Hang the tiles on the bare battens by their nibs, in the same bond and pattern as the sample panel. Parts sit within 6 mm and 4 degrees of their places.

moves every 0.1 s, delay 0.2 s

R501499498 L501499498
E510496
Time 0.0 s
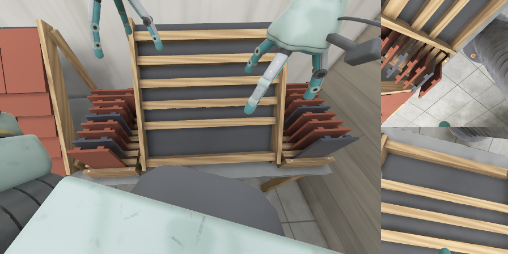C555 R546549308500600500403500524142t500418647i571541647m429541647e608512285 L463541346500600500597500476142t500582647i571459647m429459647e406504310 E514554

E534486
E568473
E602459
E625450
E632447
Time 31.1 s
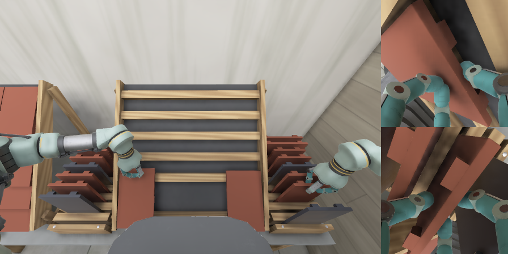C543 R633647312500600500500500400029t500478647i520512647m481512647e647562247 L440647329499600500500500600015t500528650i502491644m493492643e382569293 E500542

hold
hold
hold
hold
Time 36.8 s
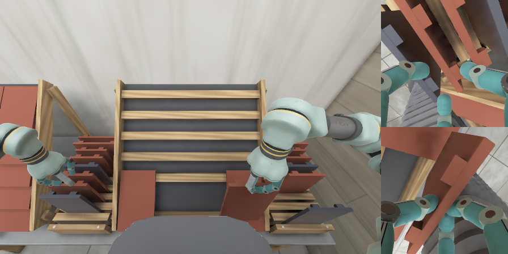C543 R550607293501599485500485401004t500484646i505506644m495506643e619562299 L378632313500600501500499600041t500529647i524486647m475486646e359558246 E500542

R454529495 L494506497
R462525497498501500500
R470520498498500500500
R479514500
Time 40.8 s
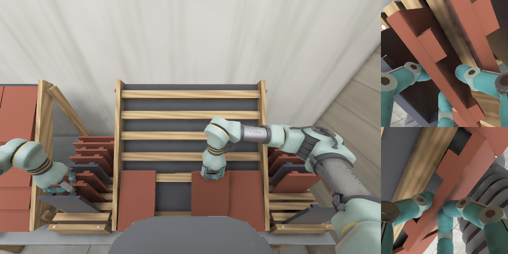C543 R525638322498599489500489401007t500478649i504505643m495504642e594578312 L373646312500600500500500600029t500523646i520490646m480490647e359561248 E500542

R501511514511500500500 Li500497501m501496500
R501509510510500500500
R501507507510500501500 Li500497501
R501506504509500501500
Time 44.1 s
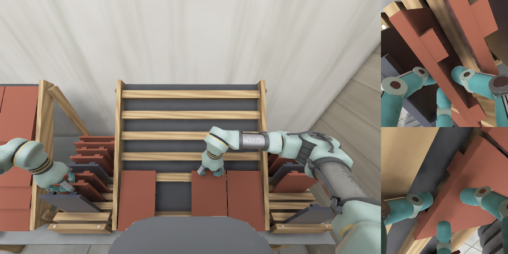C543 R525645331497600510500510400039t500476645i526514646m475514647e595582311 L373646313500600500500500600015t500518647i510493648m486492646e359561249 E500542

Ri499500500 Lt500496498i494505496m503502498
Rt500489502 Lt500485492i481512486m517509490
Rt500488503 Lt500475486i471518474m527515480
Lt500471483i471521471m527517478
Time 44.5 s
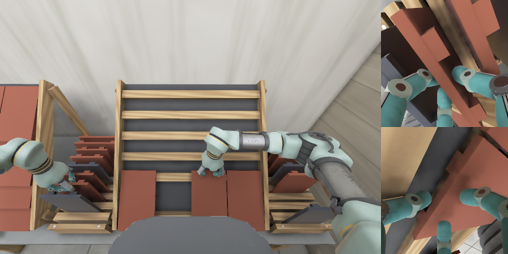C543 R525645331497599510500510400039t500474645i525514646m475514646e595582311 L373646313500600500500500600012t500518647i507494647m487493645e359561249 E500542

R501497504t500488503 L502496500t500472483m523516481
R501493503t500488502 L502494500t500473483i473521473m524516479
R503487501t500488502 L502489500
R505480499t500488502 L502484500
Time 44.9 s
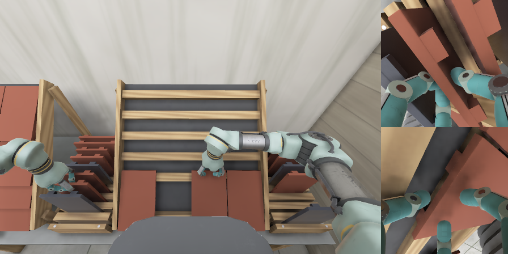C543 R525645331497599510500510400040t500473646i525514646m476514646e596582311 L374647313500600500500500600005t500516646i503494645m493494643e360561249 E500542

R511475494 L501476500
R518471492t500493502 L501470499
R529471488t500496501 L501462498
R539475486t500504500 L502451498
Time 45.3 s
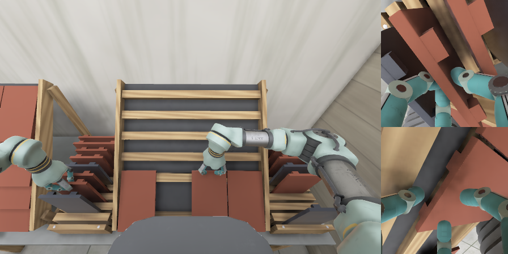C543 R527639329497599510500510400046t500463648i525514646m476514646e599578310 L374643312500600500500500600005t500516646i503494645m493494643e360560246 E500542

R549481487499500500500t500509498 L502444499
R557487488t500508498 L502439499i474522473m524516479
R561491489t500505499 L502437499
R564494489499500499500 L502434499
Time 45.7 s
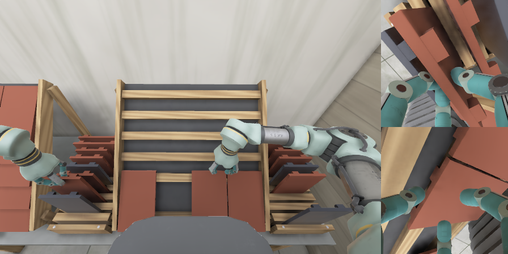C543 R540632326497600509500509400042t500469647i525514646m476514646e611573304 L374629312500600500500500600005t500516646i503494645m493494643e359558243 E500542

R564495489 L502431499
R565495489499500499500 L504430499
R565495489 L509431499
R565495489499500500500 L515434498
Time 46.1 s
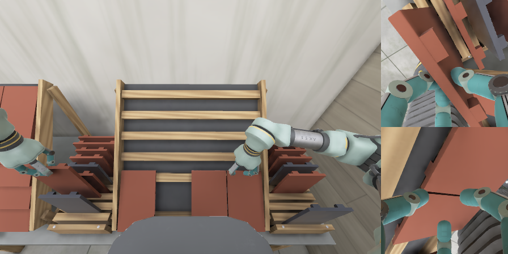C543 R557631323498600508500508400040t500471647i525514646m476514646e622570294 L373612312500600500500500600005t500516646i504495645m494494642e358556243 E500542

R565495491 L525441499499500500500
R564496494499500499500 L534449499t500472482i475522474
R561496500 L545460499498500500500
R558497508499500499500 L554469499497500500500e508485531
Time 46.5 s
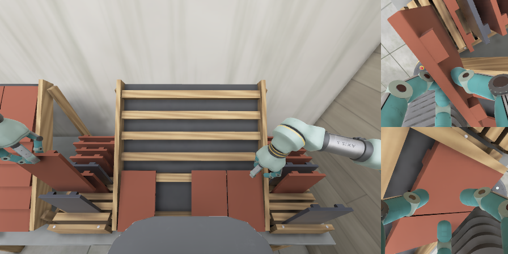C543 R576630321498600507500507400040t500471647i525514646m476514646e635566279 L378593312500600500500500600005t500516646i504495645m494494642e359553246 E500542

R554498518 L563479498497500500500e510486535
R550499527 L570488497496500500500e512488539
R547501536499500500500 L574495495496500500500e515493544
R545501542 L576501492496500500500e518495547
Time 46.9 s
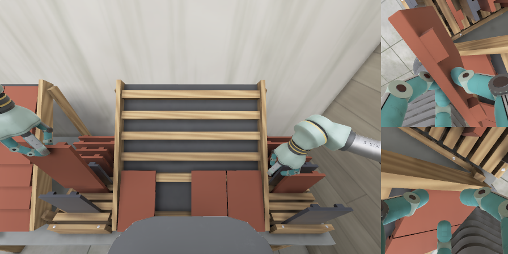C543 R595629325498600506500506400040t500471647i525514646m476514646e641563267 L396584312500600497500503600005t500516646i504495645m494494642e362548257 E500542

R543501547499500499500 L575505487496500500500
R541501548 L573509482i476523474
R541502548 L571513477496500499500
R540501548500500499500 L569517472496500499500
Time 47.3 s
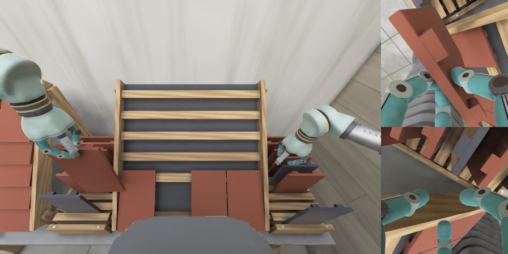C543 R609630339498600505500505400040t500471647i525514646m476514646e639563271 L419586309499600493500507600005t500516646i504495645m494494642e367547271 E500542

R540501548 L567521469496500499500
R540502548 L565524466496500499500
R537504545500501499500 L563527467496500499500t500473483i471520471
R534506540 L562530468496500499500
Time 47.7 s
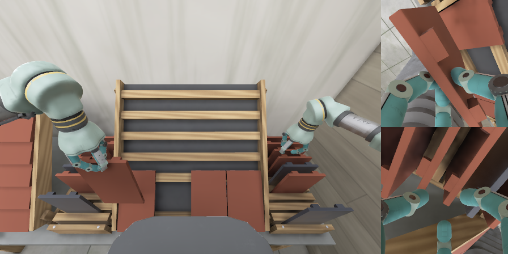C543 R621631354499600504500504400040t500471647i525514646m476514646e633563282 L440593301499599489501511599005t500516646i504495645m494494642e376553286 E500542

R527507532 L561534473496499499500
R522507525500500499500 L560537478496499499500
R515506516 L557539484496499499500
R509506509 L553539488496500499500
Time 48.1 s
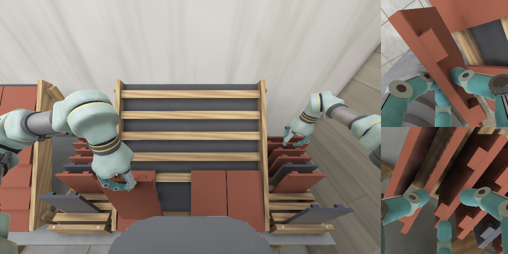C543 R630633366499600503500503400040t500471647i525514646m476514646e623565293 L459604292500599485500515599005t500516646i503494645m494494642e392564302 E500542

L546538493
L540535497497500500500
L532530500498500500500
R498498498 L525525501498500500500
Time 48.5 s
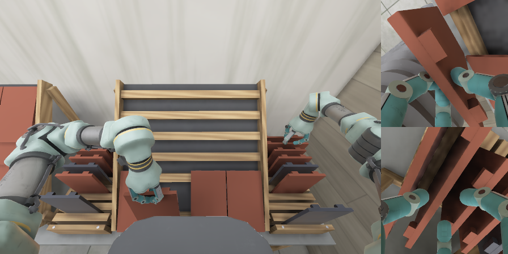C543 R633635368499600503500503400040t500471647i525514646m476514646e618566297 L473616290500598482500518598005t500516646i503494645m494494643e404573309 E500542

L517517501
L511511501
L506504500
hold
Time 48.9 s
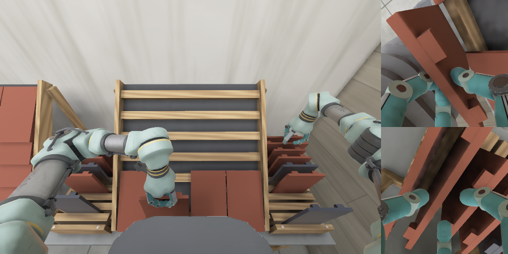C543 R633636369500600503500503400040t500471647i525514646m476514646e618566297 L481625290500598480500520598005t500516646i503494645m493494643e414581312 E500542

hold
hold
L499496499
hold
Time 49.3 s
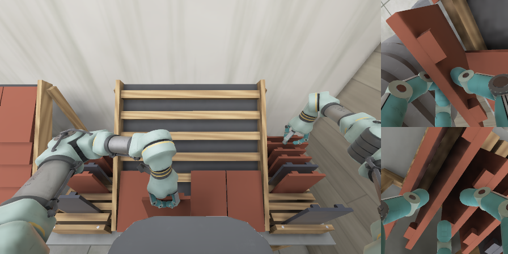C543 R633635369500600503500503400040t500471647i525514646m476514646e618566297 L482626290500598480500520598005t500516646i503494645m493494643e414582312 E500542

R498498497
R496497497 L498496500
L497496500
hold
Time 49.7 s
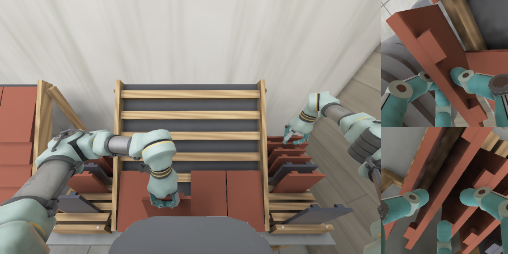C543 R633635369500600503500503400040t500471647i525514646m476514646e618566297 L482626290500598480500520598005t500516646i503494645m493494643e414582312 E500542

hold
R498498497 Li473521471
hold
hold
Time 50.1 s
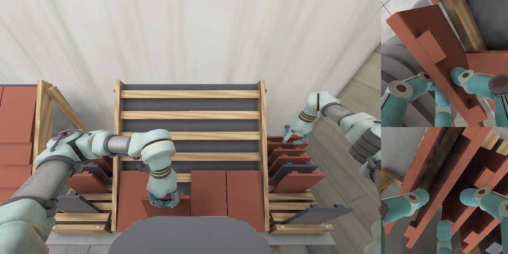C543 R632635368500600503500503400040t500471647i525514646m476514646e618566297 L482626291500598480500520598005t500516646i503494645m494494643e414582311 E500542

R500500497t500504500i497499500m503499500 L499498499
R501501497t500506500i496498500m504498500 L499501499
R501505497i496498500m504498500 L499508499
R500508498t500503499i497498499m504498499 L499513500
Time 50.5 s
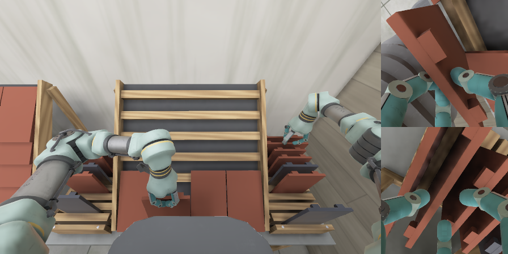C543 R632636368500600503500503400037t500474647i523514646m477513647e619566297 L482626291500598480500520598005t500516646i503494645m494494643e414582311 E500542

R499512498t500509497i490494496m511494496 L499516505
R498515498t500500499i499499500m501500500 L499514511
R498517498t500498501m498501501 L499508520501500499500
R498517498 L499502528503500499500
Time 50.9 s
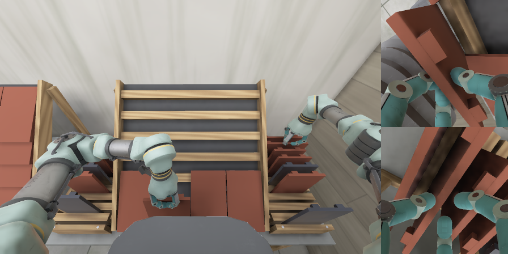C543 R633639368499600503500503400020t500481645i516509644m485509645e617568298 L482632292500598480500520598005t500516646i503494645m494494643e413585310 E500542

R499516497i502501501 L499499535505500499500
R498513497 L499498539507500500500
R498510497 L499500540507500500500i472520472
R498508497i500502501m499501501 L499502541507500500500
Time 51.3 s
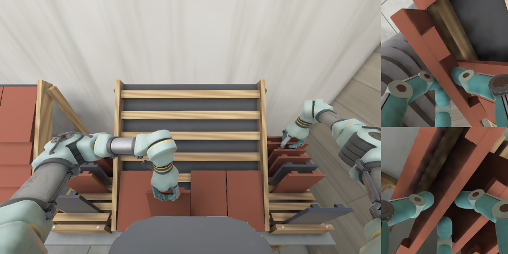C543 R633645369500600503500503400027t500478647i520510646m481510646e616571299 L482634302500599483501517599005t500517647i503495645m494494642e412583310 E500542

L500505540507500500500
Ri500503501m499503501 L500508538507500500500e503502501
L500511535507500500500e504506500
Ri500504500m499504500 L500513532507500500500t500469480m523514480e504506500
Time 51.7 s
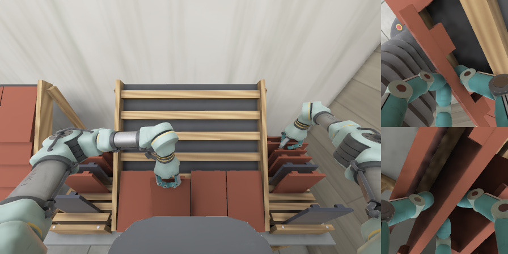C543 R633647369499600503500503400028t500478647i520509647m480509647e614572299 L482636312500599487501513599006t500519648i503495645m493495642e412581311 E500542

L500514529508499499500e502506499
Rm499504501 L500514525509500499500e502505499
Ri500505501m499505501 L500513520511500499500e501507498
Rt500499500 L500511516512500500500e500506498
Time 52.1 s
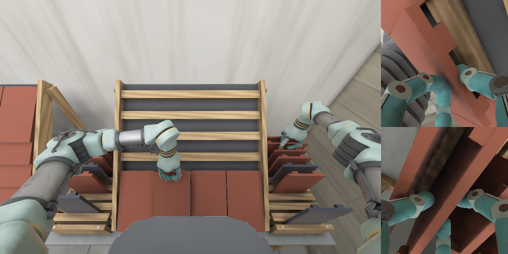C543 R633647369500600503500503400027t500478647i519510646m481510646e614573300 L482641322500599490501510599009t500521649i502493644m493494642e413583311 E500542

Ri501505501m499505501 L500510512513499500500e500506498
L499508509513499500500e499505498
Rm499505501 L499507506512499500500e498506497
Ri500505500 L499506504511500500500t500463478i475522475m525516481e498506497
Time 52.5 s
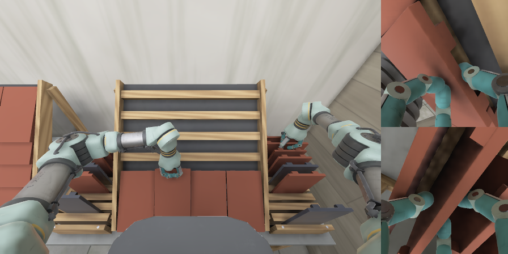C543 R633647369500600503500503400029t500477647i520511647m480510647e614573300 L482646327500600497501503600013t500525650i501492643m492493641e414585310 E500542

Rm499505501 L500505502510500500500e499504498
L500504501510500500500e499504498
Ri501506501m499506501 L500504501e499504498
L499503501508499500500e499504498
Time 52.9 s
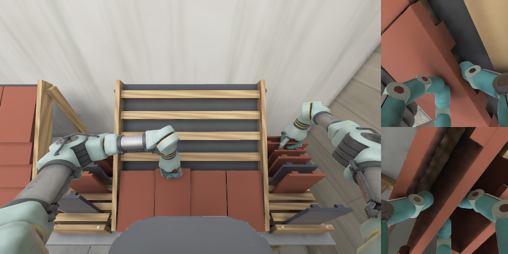C543 R633647369499600503500503400028t500477647i519510646m480510647e614573300 L482647328500600501501499600015t500526650i501491643m492492642e413586310 E500542

hold
hold
hold
hold
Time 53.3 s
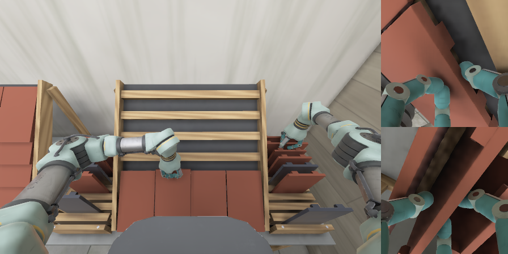C543 R633647369499600503500503400029t500477647i520511647m480511647e614573300 L482648328501600505501495600016t500527650i501490643m492492642e413586310 E500542

hold
Rt500504500i497502500m504501500 L499503502t500464481i475522476
Rt500505500i496499500m505499500 Lt500471485i483517485m516513489
Rt500505500i495498500m505498500 Lt500487493i504505498m499503500
Rt500505500i495499500m505498500 Lt500500496i520495503m485495504
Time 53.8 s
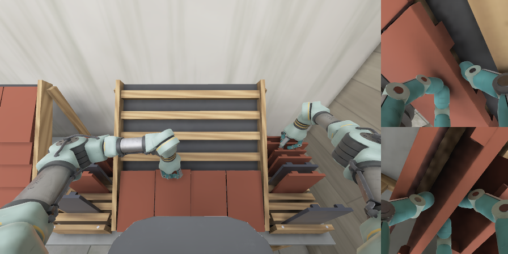C543 R633647369499600503500503400024t500480647i519509647m482509647e614573300 L482648328501600505501495600016t500527650i501490643m492492642e413587310 E500542

Rt500501500i495499500m503500500 Lt500502496i523494503m483494505
R499500497i494499500m501501500 Li523495503m481494505
Rt500500499i493499499 Lt500505499i516497502m487497503
Ri493498499 Lt500506500i505501501m495499501
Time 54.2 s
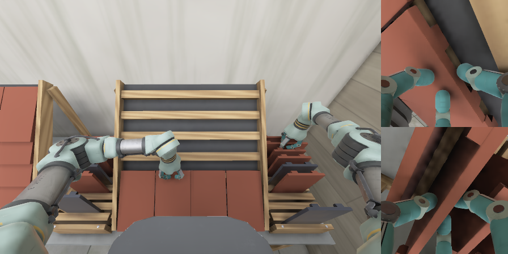C543 R633647369500600503500503400018t500481647i516507647m485507647e614573301 L482649329500600509500491600036t500524646i522485646m477486646e413587310 E500542

Ri493498499 Lt500507501i499502500m501501500
Ri494497500m499502500 Lt500508502i496502500m504501500
Rt500501500i495496499 Lt500509502i497501500
Rt500507497i493495495m508497496 Lt500509502
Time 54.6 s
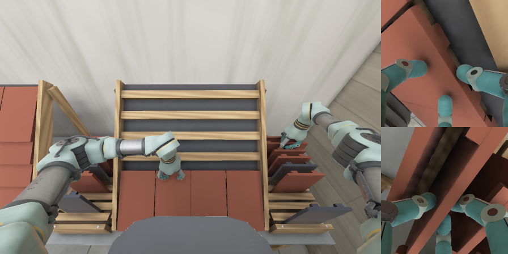C543 R633647369499600503500503400015t500481647i510506647m486507647e614573301 L482649329500600510500490600041t500524645i527485647m472485647e413587310 E500542

Rt500518491i481488485m521490487 Lt500510502m501500499
Rt500527484i472482474m530484477 Lt500510502
Ri475482477m523484482 Lt500511502
R499495499t500519490i482486485m517489488 L499498502
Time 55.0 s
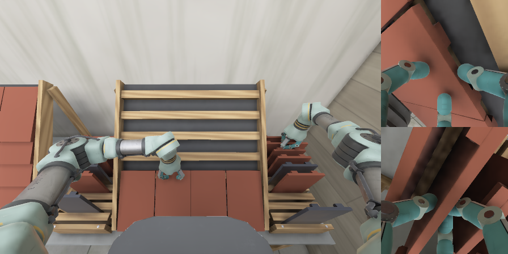C543 R633647369499600503500503400006t500483646i504505645m493505643e614573301 L482649329500600510500490600039t500526645i525486647m476486647e412587310 E500542

R499493499i481486483 L499494501t500511502
R499491499m517489487 L497486499
R499490499t500521488i478484480m520487484 L494479496t500510502
R498489498t500524486i475483477m523485481 L487474492t500508502
R498487497t500526484i473481473m525484477 L479472487t500504501
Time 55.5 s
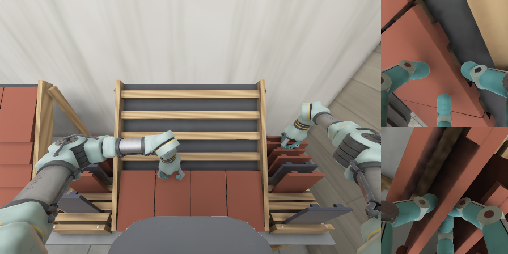C543 R633647368499600503500503400005t500483646i504505645m494505643e614572299 L481646328500599510500490599044t500533647i525486647m476486646e412585309 E500542

R498486497 L469472484t500496500
R497485497 L459474483499500500500t500492499
R497486497m525484478 L448479485
R497487497 L441485487499500500500t500496499
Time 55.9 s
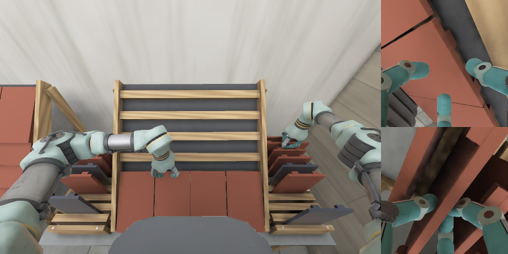C543 R633646368500600503500503400005t500483646i504505645m494505643e615572297 L475638325500600509500491600045t500534648i525486647m476486646e406581307 E500542

R497483497 L436489489
R497483497 L435491489499500500500
R498482497 L434492489t500499500
R498482497 L434492488499500500500
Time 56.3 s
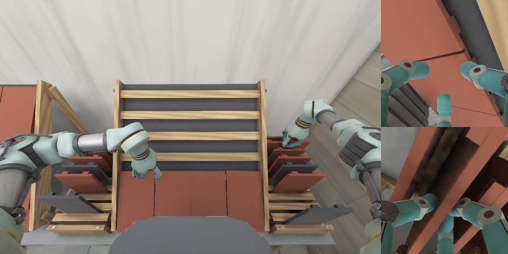C543 R633644368500600503500503400004t500483646i504505645m494505643e616571298 L458634322500600508500492600041t500529647i525486647m476486646e391576299 E500542

R499480497 L434492488
R498476497 L434492489
R498472497 L434492491499500500500
R497468497 L436493495
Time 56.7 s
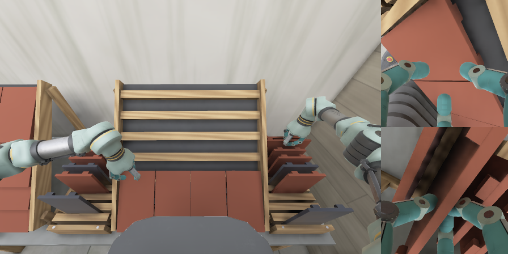C543 R633640368499600503500503400004t500483646i504505645m494505643e617569297 L438632319501600507500493600040t500528647i525486647m476486646e376571284 E500542

R498464498 L439494503
R498461498 L442495511
R498456498 L446497521499500501500
R498452497 L450498531
